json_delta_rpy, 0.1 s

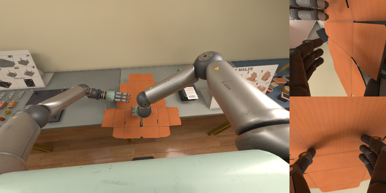R 487 -6 25, 45 7 -89, 2 100 9, 93, tips 0 -57 144, 23 54 146, 0 54 147, -23 54 146. L 587 99 53, 0 -93 -37, 47 32 -82, 63, tips 0 43 145, 23 -38 147, 0 -38 147, -23 -38 147. Base. Head -5 54. Camera 126 -4 713, 58 -5 -81, -8 -100 0

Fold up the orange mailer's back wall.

{"right": {"position": {"x": 0.1, "y": -0.1, "z": -1.1}, "grip": 0.73}, "left": {"position": {"x": -0.1, "y": 0.0, "z": -1.0}, "rotation": {"roll": 0.0, "pitch": 0.0, "yaw": -1.0}, "grip": 0.37, "thumb": {"thumb_x": 0.0, "thumb_y": -1.5, "thumb_z": 0.8}}}
